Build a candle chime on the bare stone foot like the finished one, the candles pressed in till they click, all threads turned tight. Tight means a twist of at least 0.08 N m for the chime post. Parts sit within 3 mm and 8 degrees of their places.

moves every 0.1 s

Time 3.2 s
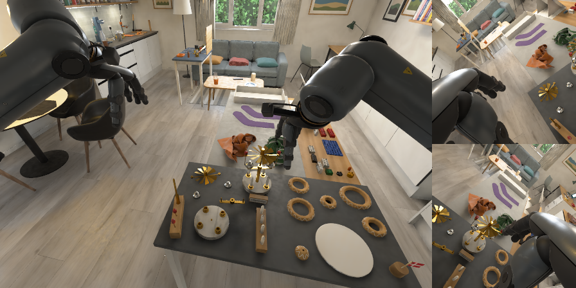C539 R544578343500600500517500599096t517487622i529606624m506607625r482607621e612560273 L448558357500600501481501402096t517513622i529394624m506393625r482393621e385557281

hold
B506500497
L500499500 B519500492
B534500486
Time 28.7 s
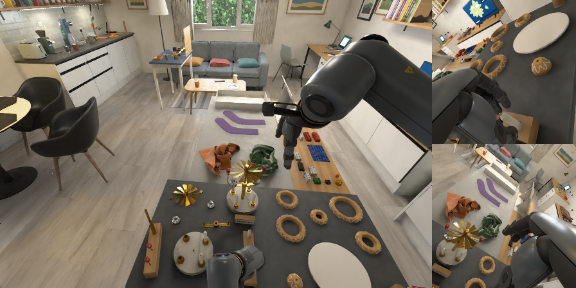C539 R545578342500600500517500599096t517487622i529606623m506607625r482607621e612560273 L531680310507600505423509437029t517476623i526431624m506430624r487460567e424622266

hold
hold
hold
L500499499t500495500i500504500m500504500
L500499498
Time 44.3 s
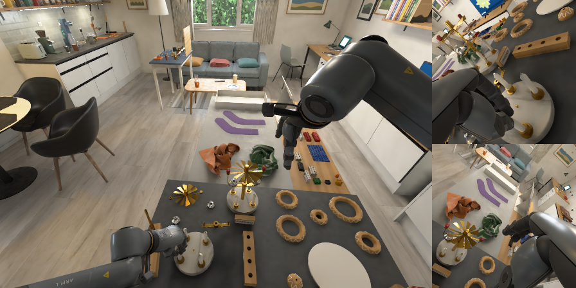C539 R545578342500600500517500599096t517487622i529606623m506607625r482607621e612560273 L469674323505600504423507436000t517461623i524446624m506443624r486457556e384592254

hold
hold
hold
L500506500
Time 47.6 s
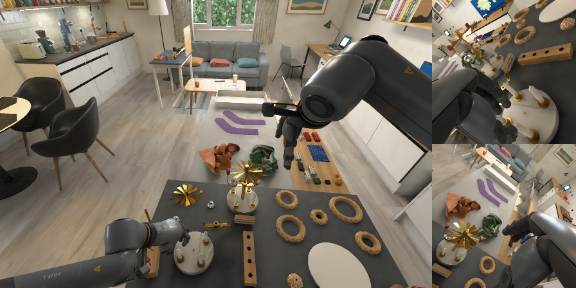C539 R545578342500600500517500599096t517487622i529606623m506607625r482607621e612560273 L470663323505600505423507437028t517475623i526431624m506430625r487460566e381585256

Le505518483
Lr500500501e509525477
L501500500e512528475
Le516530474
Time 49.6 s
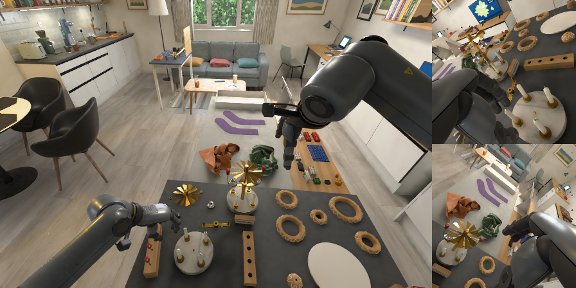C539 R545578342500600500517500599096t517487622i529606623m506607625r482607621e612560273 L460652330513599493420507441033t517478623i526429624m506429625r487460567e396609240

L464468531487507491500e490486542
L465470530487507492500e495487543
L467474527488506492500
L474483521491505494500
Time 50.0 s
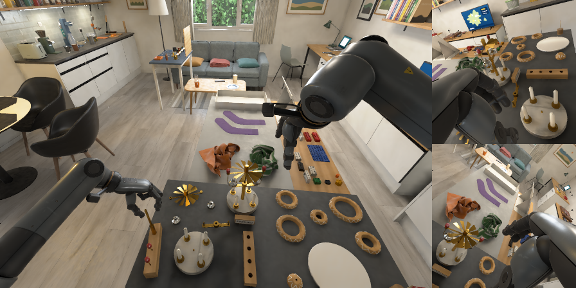C539 R545578342500600500517500599096t517487622i529606623m506607625r482607621e612560273 L445639342524593473415507448033t517478623i526429624m506428625r487460567e393603258

L483490514494504496500
L492496506
L498499501499500500500
hold
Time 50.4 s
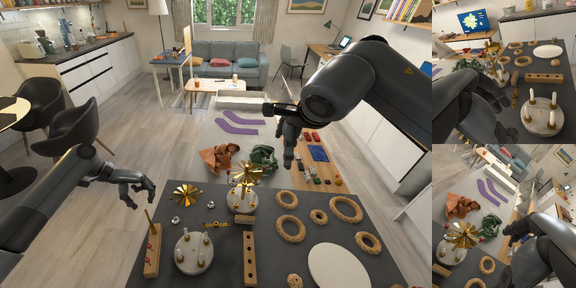C539 R545578342500600500517500599096t517487622i529606623m506607625r482607621e612560273 L440636346527591467413508451033t517478623i526429624m506428625r487460567e394602264

hold
L500511499
L499523499
L500531500
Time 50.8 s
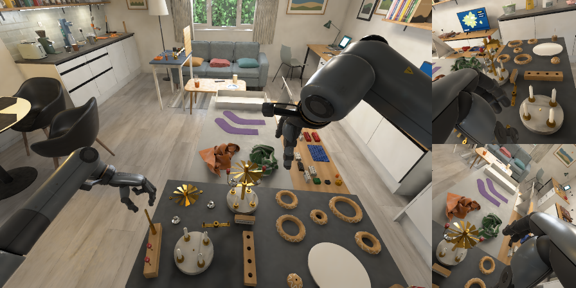C539 R545578342500600500517500599096t517487622i529606623m506607625r482607621e612560273 L440641345526591467413508451033t517478623i526429624m506428625r487460567e395603264

L500535500
L500538499
L500539499
L500540500500500501500
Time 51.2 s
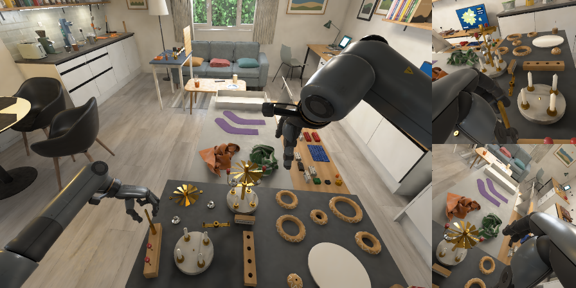C539 R545578342500600500517500599096t517487622i529606623m506607625r482607621e612560273 L440657345527591467413508451033t517478623i526429624m506428625r487460567e399607264

L500540500
L500535500
L500527500
L500515500
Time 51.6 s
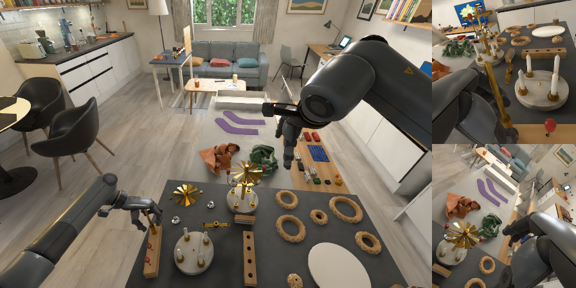C539 R545578342500600500517500599096t517487622i529606623m506607625r482607621e612560273 L440672346526591467413507451033t517478623i526429624m506428625r487460567e403610266

hold
hold
hold
Lt500498500i500502500m500503500
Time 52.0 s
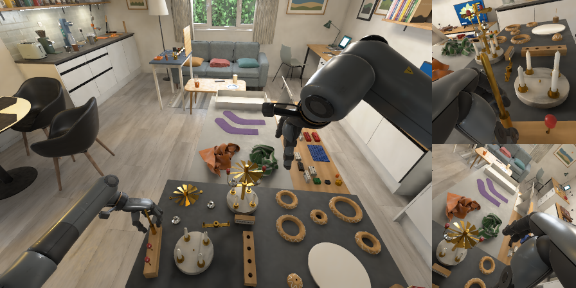C539 R545578342500600500517500599096t517487622i529606623m506607625r482607621e612560273 L440674346526591467413507451033t517478623i526429624m506428625r487460567e404610267

L500500501t500496500i500504500m500505500
Lm500505500
Lt500496500i500504500m500505500
Li500504500m500505500
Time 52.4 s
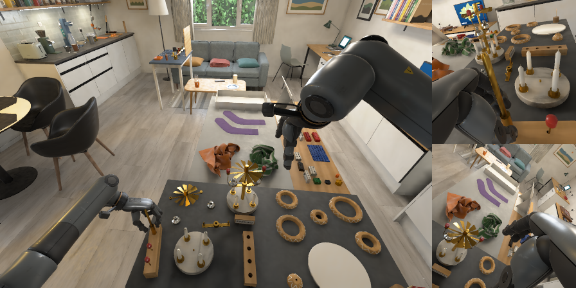C539 R545578342500600500517500599096t517487622i529606623m506607625r482607621e612560273 L440674346526591467413507451025t517474623i525433624m506434625r487460567e404610267

L500499500t500497501m500505500
Lt500497501i500504501m500505500
Lt500496500i500504500m500505500
Lt500495500i500505500m500505500
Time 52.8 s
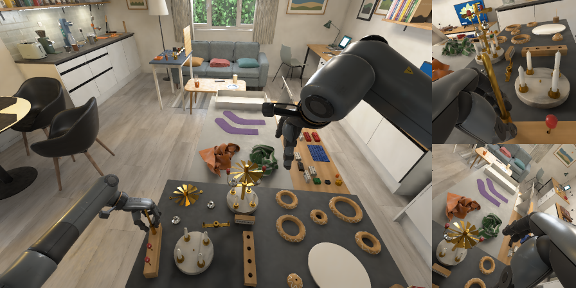C539 R545578342500600500517500599096t517487622i529606623m506607625r482607621e612560273 L440673346526591467413507451016t517471624i525437625m506440625r487460567e404610267

Lt500494500i499506500m500506500
L500500500m500506500
Lt500500499i499506500m500500499
Lt500491497i500504498m500504497r500500499
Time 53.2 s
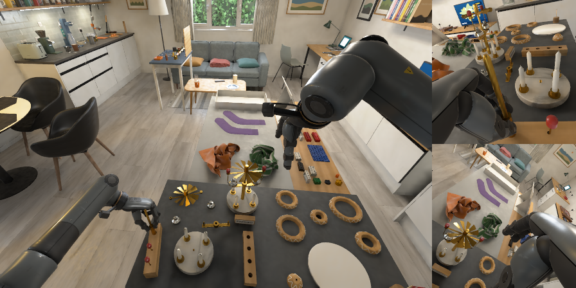C539 R545578342500600500517500599096t517487622i529606623m506607625r482607621e612560273 L440673346526591467413507451010t517469624i524442625m506443626r487460567e404610267

Lt502477491i499510495m500510494r500500498
Lt504467486i499514493m500515492r500500497
Lt504473490i499511495m500513494r500500497
Lt504475490r500500497
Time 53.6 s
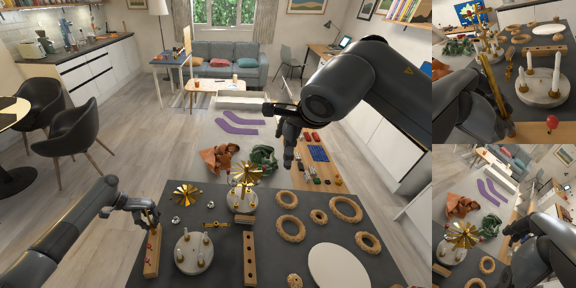C539 R545578342500600500517500599096t517487622i529606623m506607625r482607621e612560273 L440673346526591467413507451007t516466623i524443624m506443625r487460564e404610267

L500499500r500500497
L500492500i499512495r500500497
L500483500
L500477499t504476491r500500497
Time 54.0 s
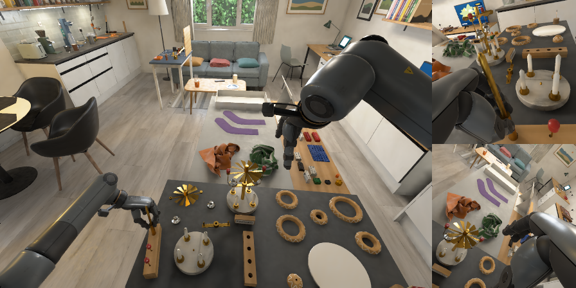C539 R545578342500600500517500599096t517487622i529606623m506607625r482607621e612560273 L440670346526591467413507451007t516466623i525442624m506443625r487460561e403610266

L500475499
L500477500500500499500t504473489i499514495m500516492r500499498
L500482500t505470487i499516494m500517491r500499498
L500490500t505467484i499518492m500519489
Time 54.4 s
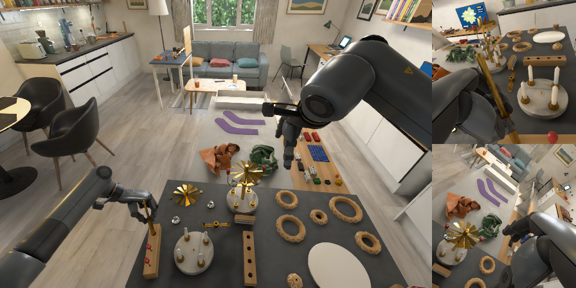C539 R545578343500600500517500599096t517487622i529606623m506607625r482607621e612560273 L440661346527591468413508451006t517466623i524442625m506443625r487459558e400608265

L500497500r500499499
Lr500498499
hold
L502499499500499500500
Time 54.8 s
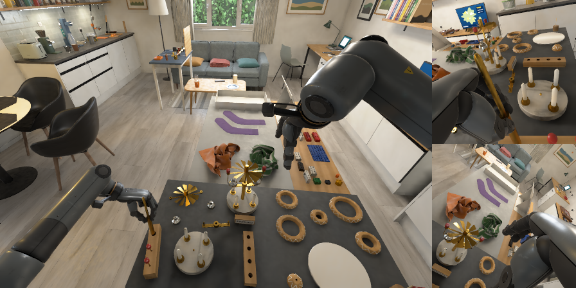C539 R545578342500600500517500599096t517487622i529606623m506607625r482607621e612560273 L440660346527591467413508450006t516465623i524442624m506443625r486457556e400608265

L509496496500494500500
L518494492500488501500
L531496486500480501500
L542499482500473500500
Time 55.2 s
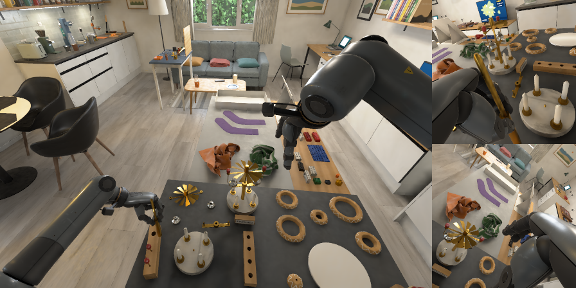C539 R545578342500600500517500599096t517487622i529606623m506607625r482607621e612560273 L450659342532591474427506432006t516465623i524442624m506443625r486457556e399610255

L547502479500470500500
L549504478500469500500
L548506480501469499500
L545506482501472499500
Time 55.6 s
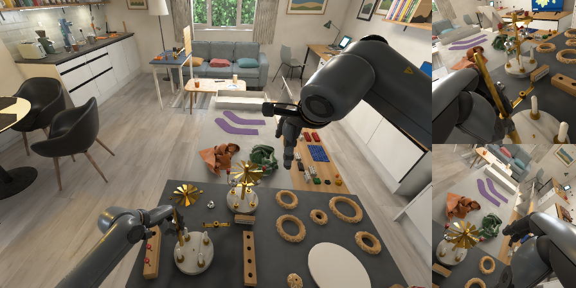C539 R545578343500600500517500599096t517487622i529606623m506607625r482607621e612560273 L471661334541591491465507407006t516465623i524442624m506443625r486457556e407618235

L535506486501478500500
L524507490500485500500
L512505495500493500500
hold
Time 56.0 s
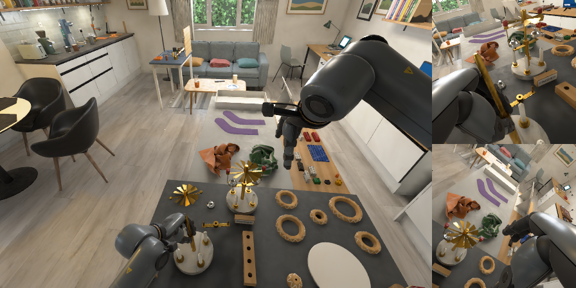C539 R545578343500600500517500599096t517487622i529606623m506607625r482607621e612560273 L479663331542591499483507402006t516465623i524442624m506443625r486457556e422624223

hold
hold
L501506500504500503500t506468485
L502511501508500506500
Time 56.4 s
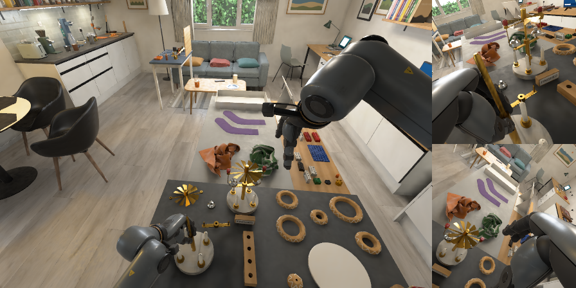C539 R545578342500600500517500599096t517487622i529606623m506607625r482607621e612560273 L479665331540592503483510402006t517465623i524442624m506443625r486457556e424624222

L502508500506500505500
hold
hold
L499500500
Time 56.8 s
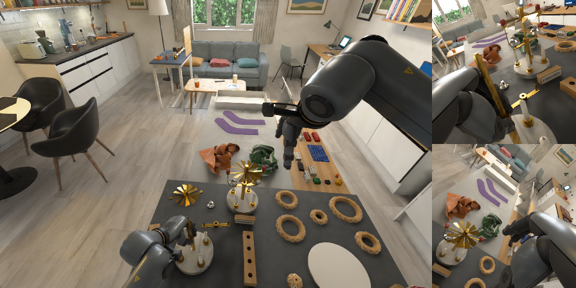C539 R545578342500600500517500599096t517487622i529606623m506607625r482607621e612560273 L479666331537593506482513402006t517465623i524442624m506443625r486457556e425624221

hold
L500500500
L500501500
L500505500
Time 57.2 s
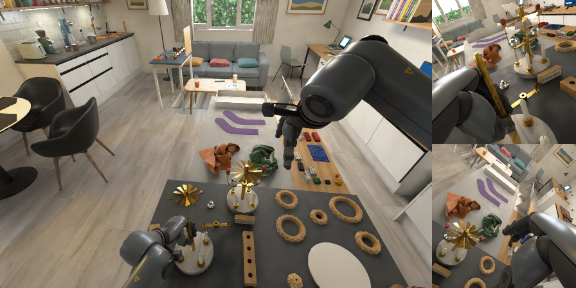C539 R545578342500600500517500599096t517487622i529606623m506607625r482607621e612560273 L479667331537593506482513402006t517465623i524442624m506443625r486457556e425624221

L500508500
L500506500
hold
hold
hold
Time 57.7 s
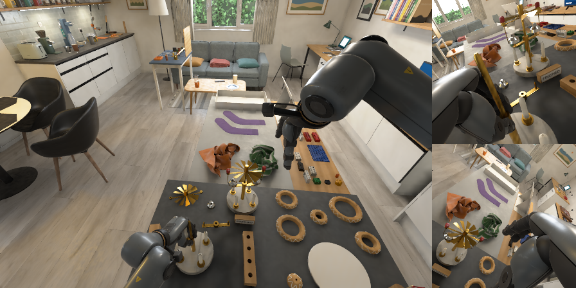C539 R545578343500600500517500599096t517487622i529606623m506607625r482607621e612560273 L479668331537593506482514403006t517465623i524442624m506443625r486457556e426624221

L500502501500518500500
L501502502500536500500e431479555
L500503503499543500500e436471567
L501503502499543500500e459473567
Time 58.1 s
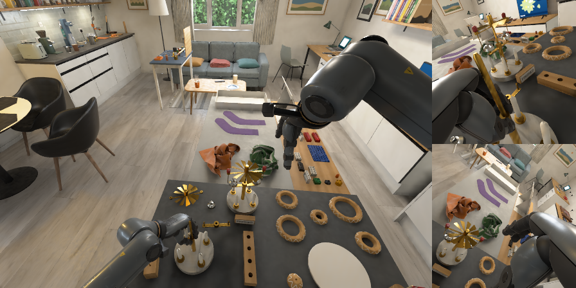C539 R545578343500600500517500599096t517487622i529606623m506607625r482607621e613560273 L480668332536593491444514418006t517465623i524442624m506443625r486457556e406617240

L501503501499544501500e480478565
L502502501499546501500
L502502501499548500500
L502502500499548499500
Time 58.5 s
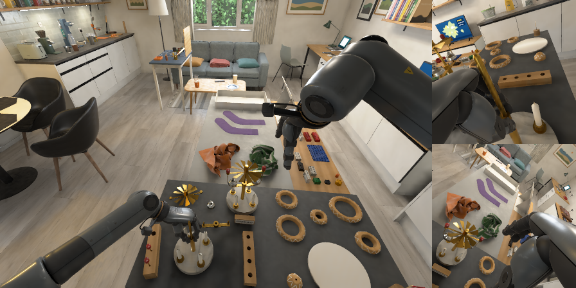C539 R545578343500600500517500599096t517487622i529606623m506607625r482607621e612560273 L480668332522593471405513472006t518466623i524442624m506443625r486457556e402609267

L503502499499548499500
L503502498500548500500
L503502498500548501500
L503502497500548501500
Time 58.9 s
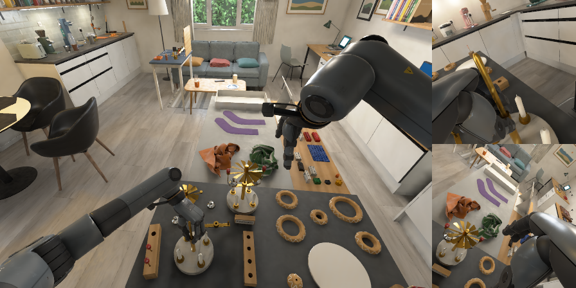C539 R545578342500600500517500599096t517487622i529606623m506607625r482607621e612560273 L481668331498593464410514541006t518465623i524442624m506443625r486457556e418605289

L502502496499548501500
L502502496499548501500e541480534
L501501496500535501500e526479527
L499501497500517501500e511488512
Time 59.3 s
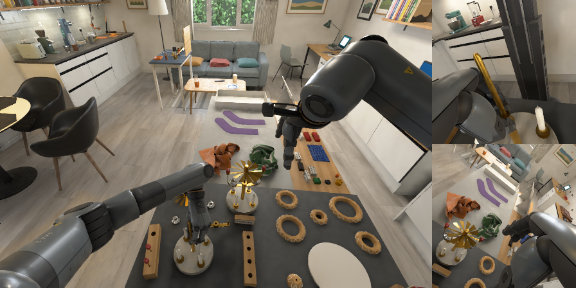C539 R545578342500600500517500599096t517487622i529606623m506607625r482607621e612560273 L481669331477593473452513587006t518466623i524442624m506444625r486457556e433598302

hold
hold
Lt504469486i499517493m500518490
Lt502484495i499508497m500509496
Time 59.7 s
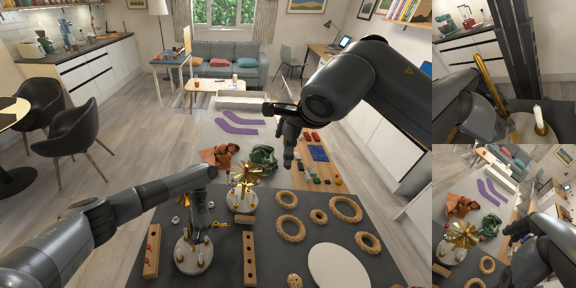C539 R545578342500600500517500599096t517487622i529606623m506607625r482607621e612560273 L481669331476593474455513589006t518466623i524442624m506444625r486457556e434597303

L499502498500501500500t500501500i500500499m500501500
L498502497500502500500i500499500m500499500
L498502498500498501500t500502500i500499500m500498500
L499501499504479506500t500501500i500498500m500497500
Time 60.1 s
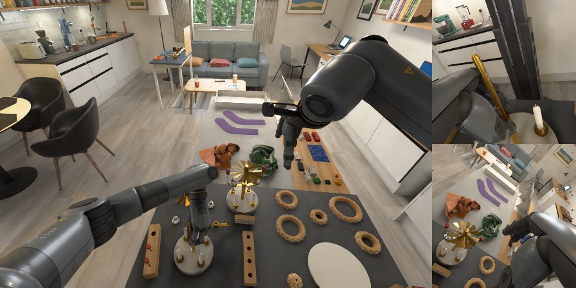C539 R545578342500600500517500599096t517487622i529606623m506607625r482607621e612560273 L481669331476593474455513589011t518469624i525441624m506442625r486457556e434597303

L499500500508459510500t500502500i500497500m500496500
L499499500508451513500t500506499i501493500m500490499r500501504
L499498500505449514500t500506500m500492500r500503506
L500498501503449515500t499503500m500494500r500502507
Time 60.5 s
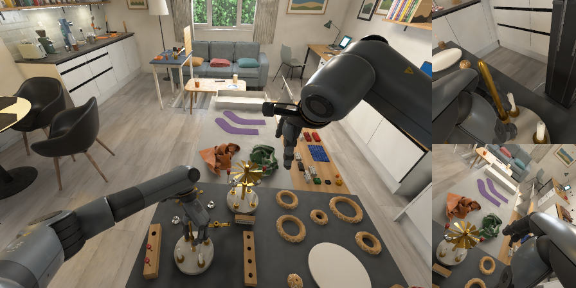C539 R545578342500600500517500599096t517487622i529606623m506607625r482607621e613560273 L481668331478592467410493542022t518473623i525435624m506434624r487459560e418599295

L500499503501450514500i500498500m500499500r500501506e467497478
L500499503499450508500r500500504
L498500501499450502500r500500503
L495500500500450500500
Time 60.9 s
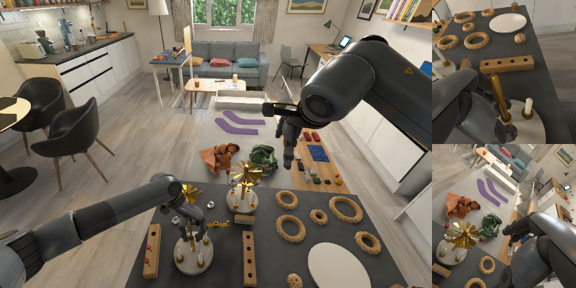C539 R545578342500600500517500599096t517487622i529606623m506607625r482607621e612560273 L481668332495589455407480470024t517474623i525433624m506433624r487460566e403598283

L495500499501450500500
L496500498501450500500
L498499497500451499500
L499499498500451499500e502527446
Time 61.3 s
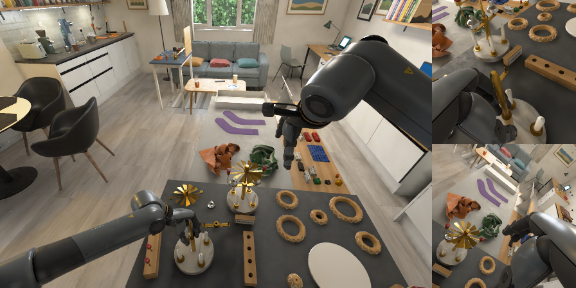C539 R545578343500600500517500599096t517487622i529606623m506607625r482607621e612560273 L480668332527589463451480415024t517474623i525433624m506433624r487460566e394600266

L499500497501451500500
L498500497501450500500
L498500497501450500500
L499500496501450500500
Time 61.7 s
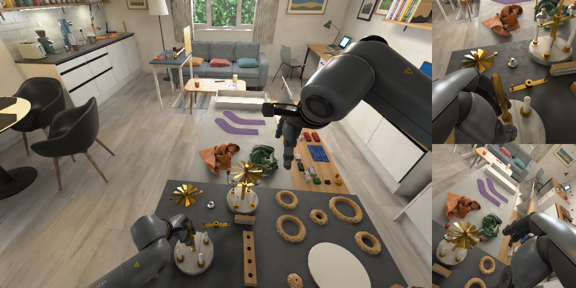C539 R545578343500600500517500599096t517487622i529606623m506607625r482607621e612560273 L479668332546588491520479404024t517474623i525433624m506433624r487460566e405617242

L500501496500449501500e558530464
L500501496500449501500e561524476
L501500497500450501500e558518488
L502501496500450501500e543512510
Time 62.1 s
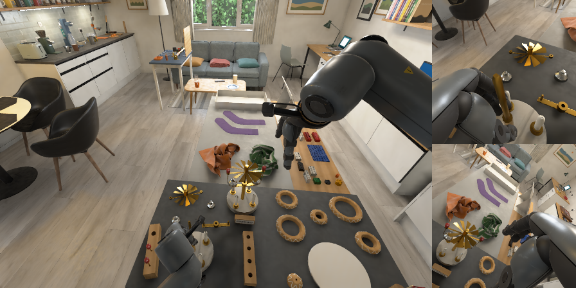C539 R545578343500600500517500599096t517487622i529606623m506607625r482607621e612560273 L478668331540588524580479444024t517474623i525433624m506433624r487460566e429627230

L502500497500453501500e524508528
L501500498500470501500e511504524
hold
hold
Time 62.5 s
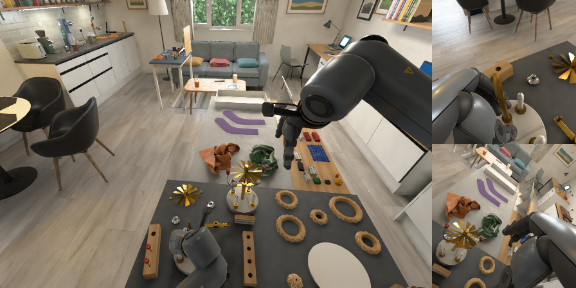C539 R545578342500600500517500599096t517487622i529606623m506607625r482607621e612560273 L479669330526588539596479484024t517474623i525433624m506433624r487460566e436629238

hold
L500499500t500498500i500501500m500502500
L501499501t500495500i500504500m500504500
Lm500504500
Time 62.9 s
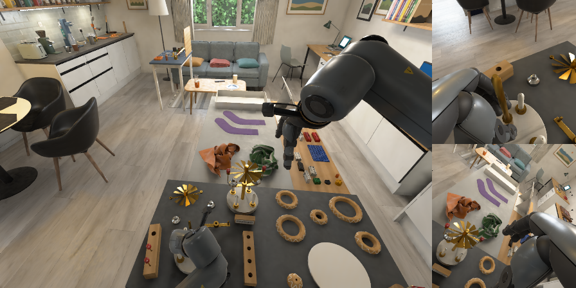C539 R545578343500600500517500599096t517487622i529606623m506607625r482607621e612560273 L479668331526589539597479484021t517472623i525434624m506434624r487460566e436629239

Lt500496500i500504500m500504500
Lt500501500i500504500m500505500
Li500504500
Li500504500m500505500
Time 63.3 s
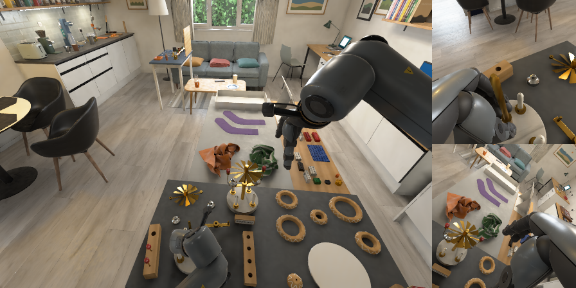C539 R545578342500600500517500599096t517487622i529606623m506607625r482607621e612560273 L479668331525589539597479484015t516471624i525439624m506440624r487460566e436629238

Li500504500m500505500
Li500504500m500505500
Li500504500m500499500
L501500500i500505500m500499500
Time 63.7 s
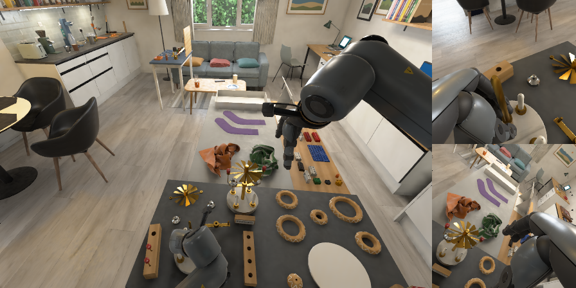C539 R545578342500600500517500599096t517487622i529606623m506607625r482607621e612560273 L479668331525589539597479484012t516472624i524443625m506443625r487460566e436629238

Lt501486497i500505498m500506497r500500499
Lt503476492i499510495m500512494r500500497
Lm500512495
Lt503476491i499511495m500514493r500500497
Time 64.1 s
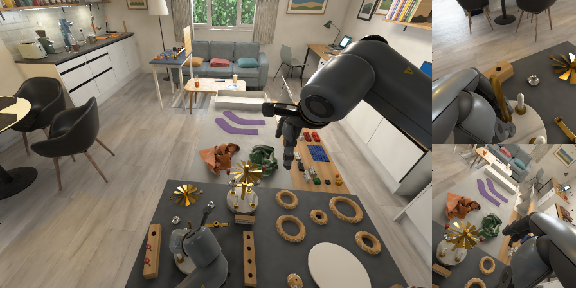C539 R545578342500600500517500599096t517487622i529606623m506607625r482607621e612560273 L479668331525589539597479484009t516469623i524444624m506442625r487460564e436629238

L501500500500503500500r500500497
L499500501500521499500
L498500503500540499500t504475491i499512495m500515493r500500497e448487497
L498500503500549499500t504476491i499511495r500500497
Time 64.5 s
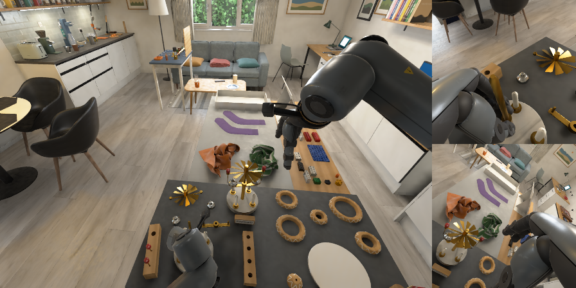C539 R545578343500600500517500599096t517487622i529606623m506607625r482607621e612560273 L478668331535589529588480456009t516469623i524444624m506442625r487460561e425627238

L499500503500552499500t505474490i499513495m500516492e439473510
L500500503500552499500t505470488i499514494m500518491r500499497
L501500503500551499500t505467485i499516493m500519489e447462530
L502500503499551499500
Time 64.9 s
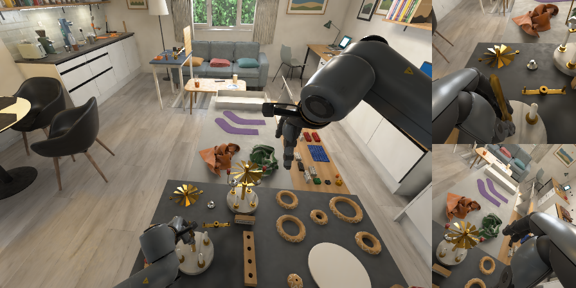C539 R545578342500600500517500599096t517487622i529606623m506607625r482607621e612560273 L480668332545589497531481407009t516468623i524444624m506442625r487459557e401613246

L503500502499551499500r500499499
L503500501499549499500t507468486m500520489r500498499
L503500501499549499500
L502501501499548500500
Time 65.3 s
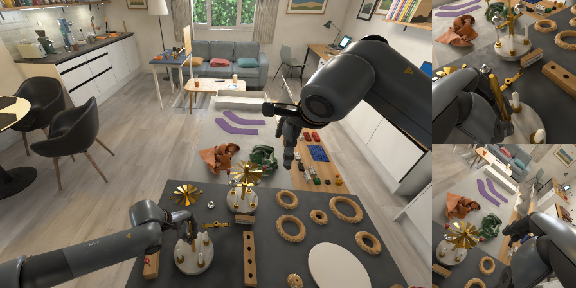C539 R545578342500600500517500599096t517487622i529606623m506607625r482607621e613560273 L481668332531589467459481411008t514468623i524444624m506441625r486457556e390594269

L502501501499546500500
L503500500499547501500
L504500499499550501500
L504500498498552500500
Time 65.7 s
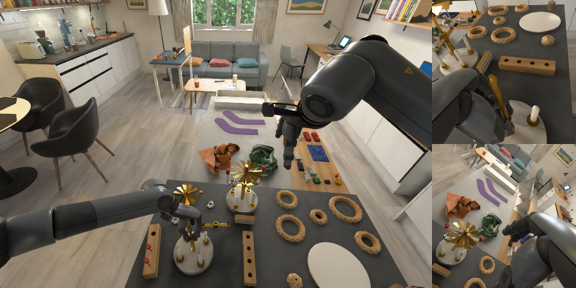C539 R545578342500600500517500599096t517487622i529606623m506607625r482607621e612560273 L481668332501590456411481459008t515468623i524444624m506441625r486457556e398588288

L503500498499552500500
L503500497500552500500
L503500496500551501500t508469486
L502500496500551501500t507476491i499512495m500518491
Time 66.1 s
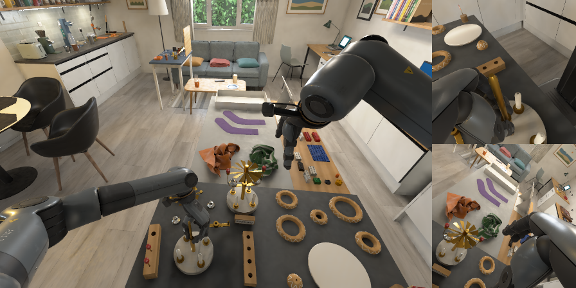C539 R545578342500600500517500599096t517487622i529606623m506607625r482607621e612560273 L482668331470590468408481534008t515468623i524444624m506441625r486457556e415590300

L501500496500551501500t507474489m500519490
L500500495500551501500t507470487i499514494m500520489
L499500495500551501500t506473490i499513495m500518491
L498499496501551501500t505477492i499510496m500516492e520493510
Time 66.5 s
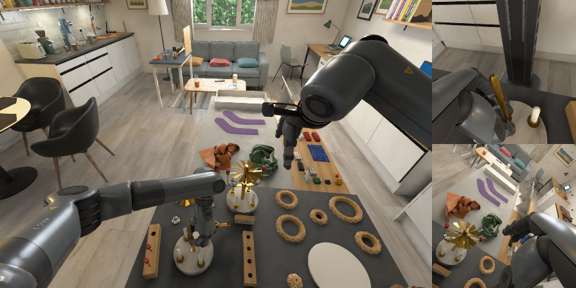C539 R545578342500600500517500599096t517487622i529606623m506607625r482607621e612560273 L482668330456590498457481588009t516469623i524444624m506442625r486457556e429590306

L498499496501550501500t506476491i499511496e514492508
L497500497501551501500e509492506
L496500497500550500500t506472489i499513495m500518491
L496500498500550500500t506469486i499515493m500519489
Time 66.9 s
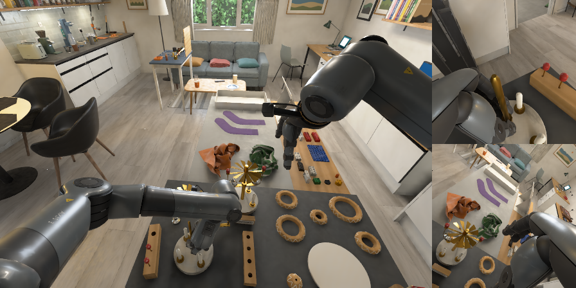C539 R545578343500600500517500599096t517487622i529606623m506607625r482607621e612560273 L481669330467589530530480593009t517469623i524444624m506442625r486457556e433587310

L496500499501551500500t506467485i499516493m500520488
L496500500501550500500i499515493
L496499501501549500500
L498499501501535500500
